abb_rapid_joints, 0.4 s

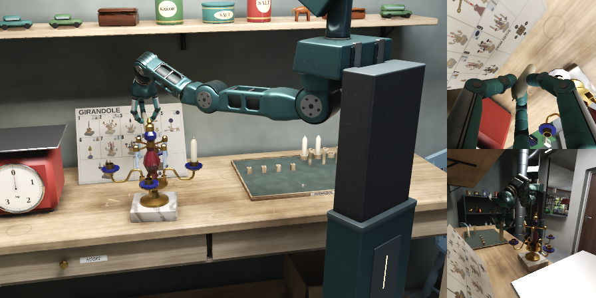R joints -21 80 35 -30 -74 -144, 742 172 270, 17 -6 -98, -94 30 -18, 17, tips 0 -17 152, 15 9 152, -14 8 152. Torso joints 656. Base. Camera -774 999 761, 74 -58 -34, -62 -78 -1
MoveAbsJ [-20.5,79.9,35.3,-30.2,-74.3,-144.3], vmax, fine, tool0;
g_MoveTo 16.8;
Set_thumb [0.0,-17.2,151.7];
Set_index [15.0,8.7,152.4];
Set_middle [-13.5,7.8,151.9];
Set_torso [655.5];
Set_base [0.0,0.0,0.0];

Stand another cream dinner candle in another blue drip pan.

MoveAbsJ [-30.9,82.5,33.9,-28.2,-75.6,-147.1], vmax, fine, tool0;
g_MoveTo 2.1;
Set_thumb [0.0,-9.5,148.5];
Set_index [4.1,0.7,146.4];
Set_middle [-3.0,2.1,146.2];
